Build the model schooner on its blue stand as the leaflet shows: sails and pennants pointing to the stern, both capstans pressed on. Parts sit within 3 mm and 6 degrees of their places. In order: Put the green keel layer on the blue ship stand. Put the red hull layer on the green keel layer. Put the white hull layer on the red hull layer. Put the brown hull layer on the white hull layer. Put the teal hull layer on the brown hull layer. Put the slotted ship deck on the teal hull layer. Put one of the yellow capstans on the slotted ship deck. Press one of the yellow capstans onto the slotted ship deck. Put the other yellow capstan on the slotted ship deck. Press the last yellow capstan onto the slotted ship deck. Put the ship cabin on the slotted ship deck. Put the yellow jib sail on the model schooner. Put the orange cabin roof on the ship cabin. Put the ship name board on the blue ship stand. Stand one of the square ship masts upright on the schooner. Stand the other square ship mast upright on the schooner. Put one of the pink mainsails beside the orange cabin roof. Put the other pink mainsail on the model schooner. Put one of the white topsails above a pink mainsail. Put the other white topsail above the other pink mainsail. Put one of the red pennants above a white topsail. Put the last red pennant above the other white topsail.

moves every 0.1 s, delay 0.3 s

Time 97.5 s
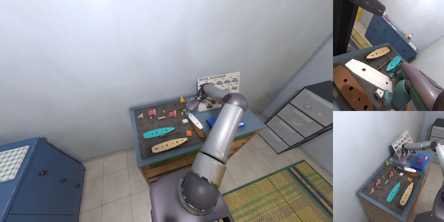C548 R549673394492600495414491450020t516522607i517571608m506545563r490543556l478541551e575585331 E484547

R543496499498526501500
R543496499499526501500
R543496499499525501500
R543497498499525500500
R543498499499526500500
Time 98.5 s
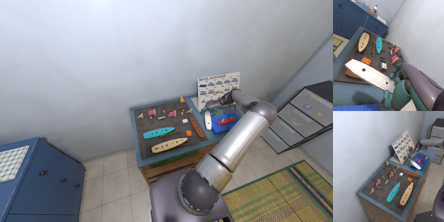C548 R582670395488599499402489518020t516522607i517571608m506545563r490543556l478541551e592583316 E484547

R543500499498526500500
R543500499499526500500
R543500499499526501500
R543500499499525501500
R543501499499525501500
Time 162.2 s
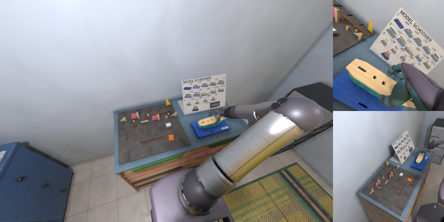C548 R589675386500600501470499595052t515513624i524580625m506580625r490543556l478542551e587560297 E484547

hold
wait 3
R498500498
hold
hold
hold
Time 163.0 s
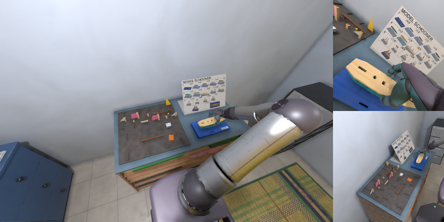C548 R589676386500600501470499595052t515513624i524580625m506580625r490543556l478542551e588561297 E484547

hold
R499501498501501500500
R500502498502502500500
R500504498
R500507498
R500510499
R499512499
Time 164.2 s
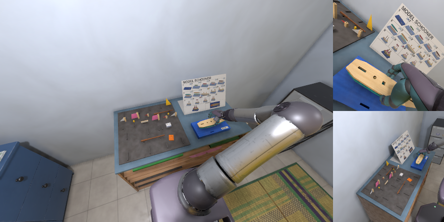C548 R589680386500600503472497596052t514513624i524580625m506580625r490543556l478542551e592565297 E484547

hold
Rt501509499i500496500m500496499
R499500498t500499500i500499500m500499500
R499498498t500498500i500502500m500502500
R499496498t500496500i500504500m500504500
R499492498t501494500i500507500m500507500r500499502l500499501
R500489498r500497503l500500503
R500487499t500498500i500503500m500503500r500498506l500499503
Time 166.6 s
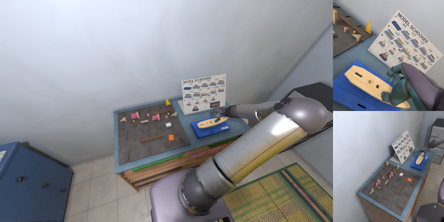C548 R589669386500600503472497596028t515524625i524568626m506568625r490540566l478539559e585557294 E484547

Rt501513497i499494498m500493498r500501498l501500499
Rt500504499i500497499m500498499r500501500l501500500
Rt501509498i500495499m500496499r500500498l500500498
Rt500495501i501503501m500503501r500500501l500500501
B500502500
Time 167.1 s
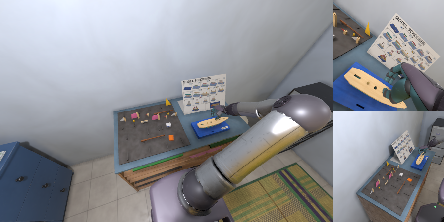C548 R589666386500600503472497596011t515535623i523561624m506561624r490541565l479540559e584555294 E484547

B500510501
Rr500500501 B501525503
B502540504
B503548505
B502544505
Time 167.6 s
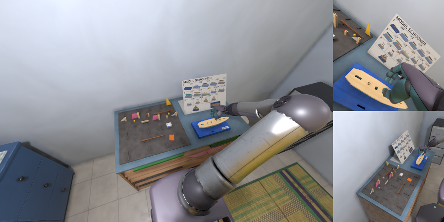C548 R588666386499600503472497596019t515530624i524564625m506564625r490540566l479540560e582555293 E484547

B501531504
B500513502
hold
hold
R501501499
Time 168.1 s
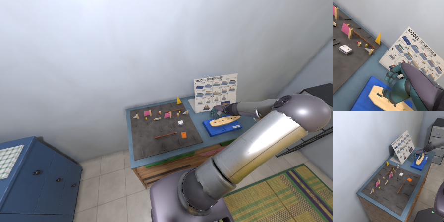C548 R590665386500600503472497596019t515530624i524564625m506564625r490540566l479540560e586554294 E484547

hold
hold
hold
hold
R494502501500504500500
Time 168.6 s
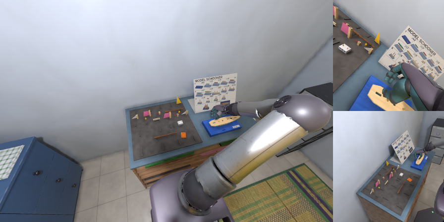C548 R589666386500600503472497596019t515530624i524564625m506564625r490540566l479540560e584555294 E484547

R488503505500508500500
R479505511501515500500
R473506515501520499500
R468507517501523499500
R466508518501525499500
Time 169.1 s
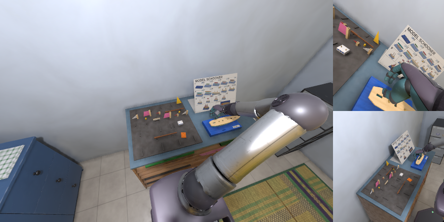C548 R586667388500600503479497598019t515530624i524564625m506564625r490540566l479540560e582554296 E484547

R465509518501526499500
R465509518501526499500
R465510518501526500500
R466509518501526499500
R469509516501524499500e409507547
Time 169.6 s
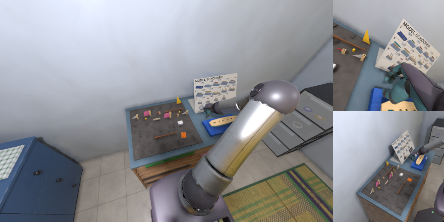C548 R574670396502600503512496599019t515530624i524564625m506564625r490540566l479540560e568551307 E484547

R471509514500523499500e404513543
R474507513501520499500e410518535
R475506513501518499500e428519528
R475505514502517499500e455519521
R475507512502517499500e479518518
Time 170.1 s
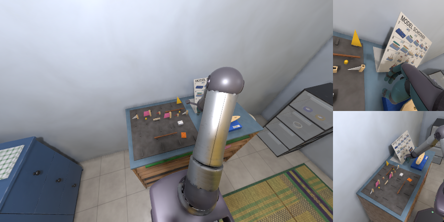C548 R562673403503600503543496590019t515530624i524564625m506564625r490540566l479540560e538551321 E484547

R472509513501520499500e493519518
R469509516501523499500e494523521
R467509518501525499500e490528524
R465510519501525500500e486532526
R465509519501526500500e483535527
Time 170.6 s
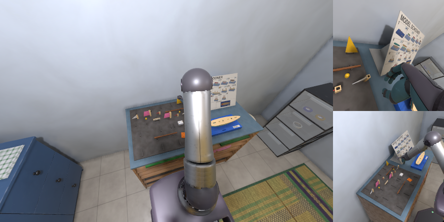C548 R552675410505600504565493576019t515530624i524564625m506564625r490540566l479540560e525556327 E484547

R465509519501526500500e482540528
R465509519500526500500e481544528
R467511519500525500500
R470515517500522500500
R476520513501518500500
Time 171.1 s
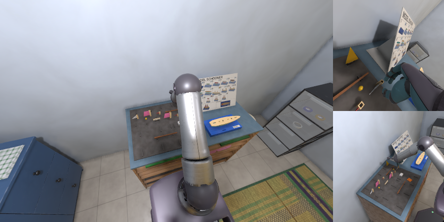C548 R538678418507600503587492549019t515530624i524564625m506564625r490540566l479540560e518566334 E484547

R485522507
R493520502501506500500
R498515500
R500510499
R500506499
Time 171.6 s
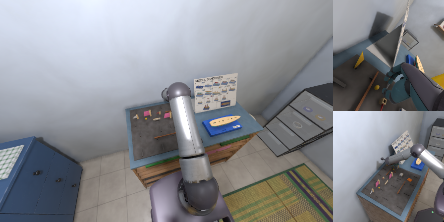C548 R530685423507600502596492528019t515530624i524564625m506564625r490540566l479540560e513578341 E484547

hold
hold
hold
R501507502
R502514505
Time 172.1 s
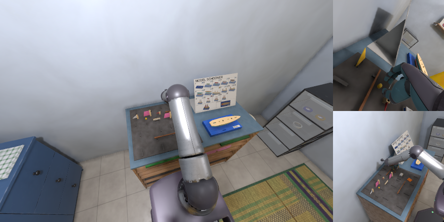C548 R529687423507600502596492527019t515530624i524564625m506564625r490540566l479540560e513580342 E484547

R502519505
R502520504
R501517501
R501513500
R501508499
R501504498
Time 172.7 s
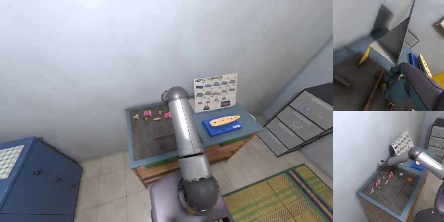C548 R529693425507600502596492527019t515530624i524564625m506564625r490540566l479540560e513586344 E484547

hold
hold
Rt499499501
hold
hold
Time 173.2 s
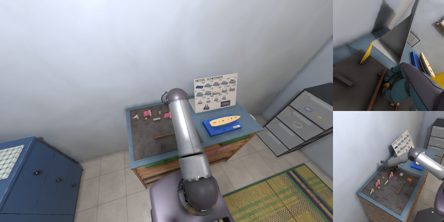C548 R530695426507600502596492527019t516530624i524564625m506564625r490540566l479540560e513587345 E484547

hold
Rt499498500
hold
hold
Rt500504500i500496500m500496500
R502501497
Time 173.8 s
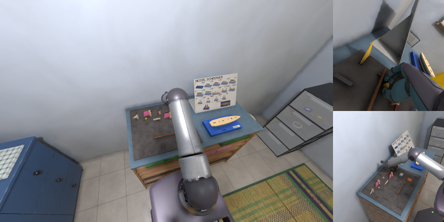C548 R530695426507600502596492527019t515530624i524564625m506564625r490540566l479540560e513587345 E484547

Ri500496500m500495500
Rt500505500i500496500m500495500
R502501498t500505500i500496500m500495500
Rt500505500i500495500m500495500
Rt500502499i500495500m501500500
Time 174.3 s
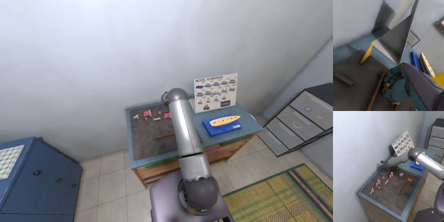C548 R530695425507600502596493527012t515532625i524560625m506560625r490540566l479540560e513587344 E484547

hold
Rt500507498i499499499m500497498r500500499
Rt501512497i498498499m499494498r500500497l500500498
R501497498t501515496i498497498m499493497
R502494498i499496498r500500497l501500497
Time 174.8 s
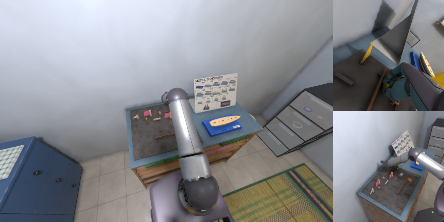C548 R530695425507600502596493527008t515533625i525555626m507557625r490540566l479540560e513587344 E484547

R501488498i499495498r500500497
R501483498t501512496m500493497r500500497l501501498
R502478498500499500500r500500497l500500498e499498499
R507474495
R521472488500496500500r500500497l500500498
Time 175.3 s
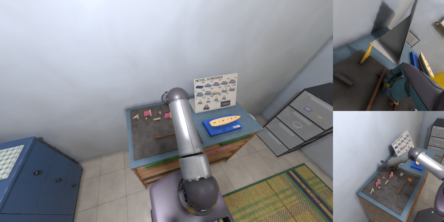C548 R530693425507600502596492527005t515536624i524556625m506557625r490540562l479540556e513585344 E484547

R536473480500492500500
R550477472500490500500t500511497r500501498l500501498
R557482468500488500500
R560485466500488500500t500510497r500501499l500501498
R561487465500487500500t500511497r499501499e523475485
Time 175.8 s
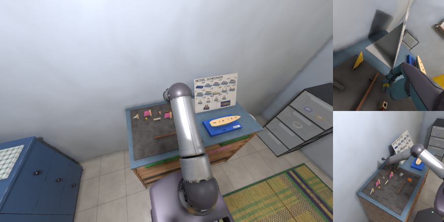C548 R537683422507600502594492532005t516536624i524556625m507557626r490540558l479540553e518573338 E484547

R562487464500487500500t500512496l500501499e522478485
R562487464500487500500r499501499e521481486
R562487464500487500500r500501499
R562487464500487500500
R562487464500487500500t500510497i499496499r500501499
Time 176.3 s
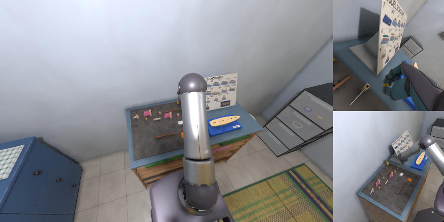C548 R560677409507600504587492548005t516536625i524556625m507557626r490542557l478542551e527559330 E484547

R560488464500488500500t500511497
R552491467499489500500t500511496i499495498
R543494471499491500500
R537497474499493500500
R534499476500494500500t499508498i499497499m499494497e533499494
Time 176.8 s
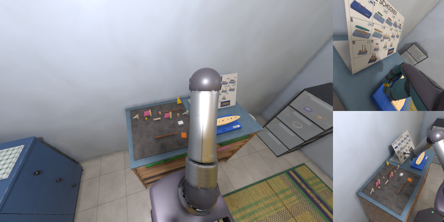C548 R584672396506600505578492562005t516536625i524556626m507557626r490543556l478542551e534553324 E484547

R533505478500494500500
R530511480501494499500
R523516485502495500500i500497499
R512517491
R504513497
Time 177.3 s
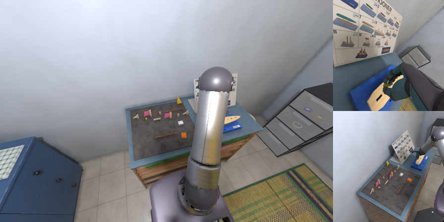C548 R598670388505600504572494570006t515535625i523556625m506556625r490543556l478542551e549550318 E484547

R501507498
Rt500509497
Ri499497499
Rt500510497
hold
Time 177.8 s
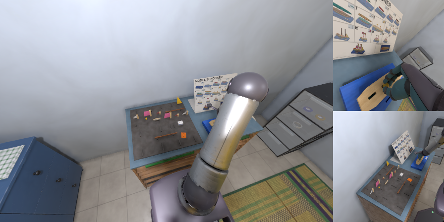C548 R602675386505600505569493572005t515535625i524555625m506556625r490543556l478542551e560552315 E484547

hold
Ri499496498
R501502497
hold
hold
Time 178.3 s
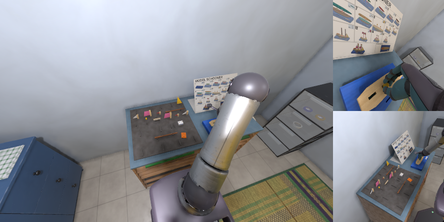C548 R602675386505600505569493572005t515536624i524556625m506556625r490543556l478542551e560552315 E484547

hold
hold
R500502497
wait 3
R500502497500500499500
R500504497498500498500
R500505498497500496500
R500506499497500496500
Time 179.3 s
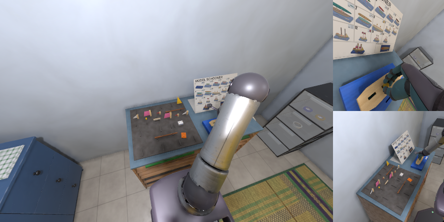C548 R603675386505600505569493572005t515536624i524556625m506556625r490543556l478542551e560552315 E484547

R500506498498500496500
R500507497
R500508497
R500507497
hold
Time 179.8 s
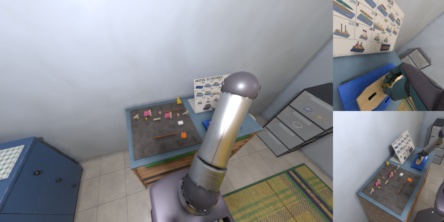C548 R603676387510599502569492572005t515536624i524556625m506556625r490543556l478542551e556553318 E484547

Rt500507498i499497500
hold
Ri499497499
Rm500495498
Rt500506499m500496499r500500501
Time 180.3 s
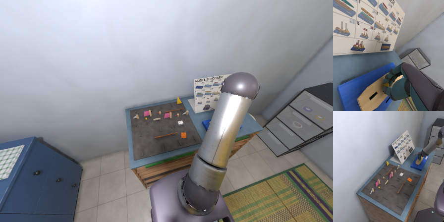C548 R603677387510599502569492572005t515536625i524556626m506556625r490543556l478542551e557554319 E484547

Rt500502500i500499500m500499500r500500501
R500501497t500499500i500501501m500501500r500500499
R500500497t500497499i500503500m500504499r500500499
R500499496500500501500t500495500i500505500m500505500
R501498494499500504500t500495499i500508499m500507500r500500503l501498502
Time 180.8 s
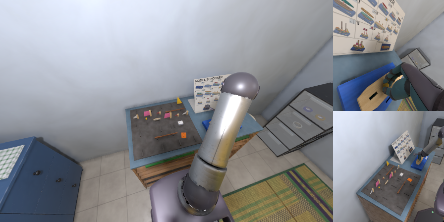C548 R603677387510599502569492572007t515534625i524557626m506557625r490543556l478542551e557554319 E484547

R501496495498500507500t500498500i500505500m500504501r500499504l500499503
R502494496498501509500r500498507l501498506
R501490499499500508500r500499504l500500504e441515533
R501491499500500506500r500501504l500500502
R500494499r500500502l500500502
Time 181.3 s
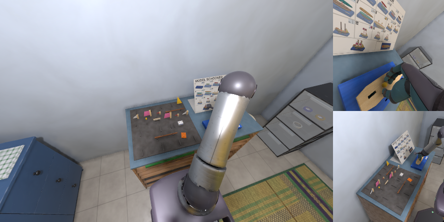C548 R603676386505600500569497572019t515530624i524564625m506564626r490541560l478540554e552553321 E484547

Rr500500502
hold
Rr500499501l500500501
Rr500499501
hold
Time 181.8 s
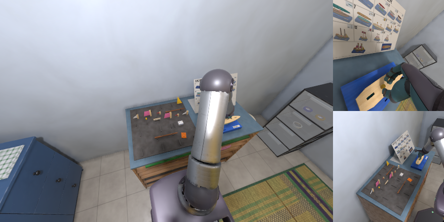C548 R603673387499600499569501572018t515530625i524564625m506563626r490541565l478540558e541555325 E484547

Rr500500501
Rt500506500i500495500m501494500l501499501
R500503496501500499500
R499503496t500506500i499494500m500494500
Rt500505500i499494500m500494500
R500504496t500505500i500494500m500494500
R500505497t500505500i500494500m500494500
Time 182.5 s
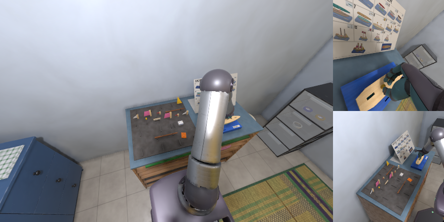C548 R603673387500600500569500572008t515536625i524559626m507558626r490540566l479539560e542554324 E484547

Rt500502499i500498499m500498499
R499506496t500509497i499495498m499495497r500500499l500500499
R499507496t501517493i498492496m499491495r500500497l500500497
R499509495t503525489i497488495m499488493l501500497
R500511495t502516493i498492497m499492496r500500497l501501497
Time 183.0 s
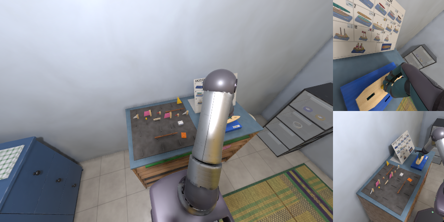C548 R603674387500600500569500572000t515541624i524552625m506551625r490540566l479539560e544554324 E484547

R499513495t501513495i498493498m499494497r500500497l501501497
R499516495t502521491i497489496m498490495r500500497
R499518496t503522490i497488495m499489494r500500497l500500498
R500520496t503520491r500500497l500500498
R501521497t502514494i497492496m502495497l500500498
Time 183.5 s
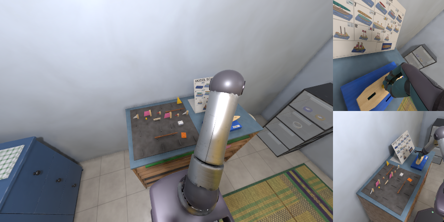C548 R603675387501600500569499572000t515545623i524551625m505549624r490540561l479540555e551554322 E484547

R500522498t500508497i497495498m500497499r500501498l500501499
R500522499t499502499i498497499m499499500r499502500l500501500
R500520498r499501502l500500502
R500516498
R500512497t500503500r500500502l500499502
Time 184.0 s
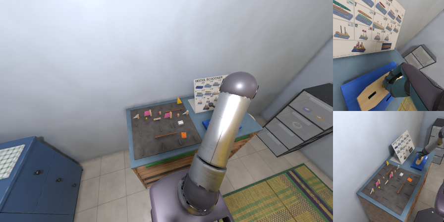C548 R604676388501600502569498572000t516546622i524552626m506546623r490541558l479541553e557554321 E484547

R501505497498500501500
R501500497499500501500
R501497498e455513526
R501496498t500505499i498495498r500500501l501500501e467511520
Rt500507498i498494498l501500500
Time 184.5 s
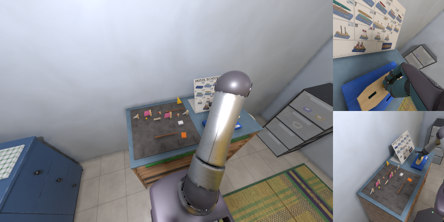C548 R603675387500600500569500572000t516546623i524552626m506547624r490541561l478540555e549554323 E484547

Rt500508497m500498498r500500499
Rr500500499
Ri498493497
Rt500509496i498492497m500496498l500501499
Rt500511495i498491496r500500499
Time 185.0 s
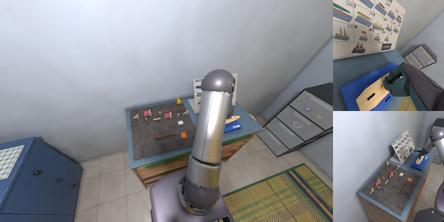C548 R603674387500600500569500572000t516546623i524552626m506548624r490541561l479540555e542555325 E484547

Rt501513494i497491496m500495497
Rt500509496i497493497m500497498
R499503495t499497499i500502499m500506500r500500502l500500502
Rt498486501i501508500m499513502r500500504l500500503
R499504495t498483501i501512501m499515502l501499505
R499506496i500509501m500512502l501498503
R499508496t500493501i499504500r500500502l500499502
R500511495t500498501l500500501
R499513495t500500501m500499500r500499501e517507502
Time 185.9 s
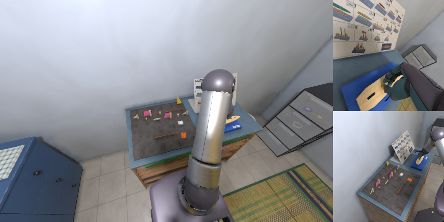C548 R603674387500600500569500572013t515533623i525562626m506561625r490541564l479540558e543555324 E484547

R500514495r500499501e523507501
R499513495e522507499
R499511495e518507501
Re509507504
hold
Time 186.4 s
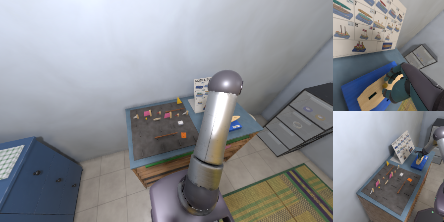C548 R603677387500600500569500572018t515530625i524564626m506563626r490540566l479539560e551554322 E484547

hold
hold
hold
hold
hold
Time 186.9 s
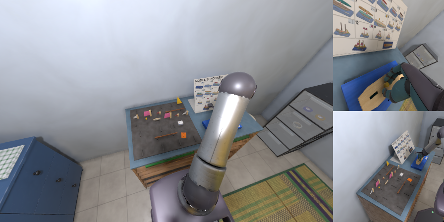C548 R603678386500600500569500572018t515530625i524564626m506563626r490540566l479539560e556555320 E484547

R499503496
R499503497
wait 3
Rt500502500i500497500m500498500
Rt500506500i500494500m500494500
R499503495i500494500
R499502495t500506500i500493500m500494500
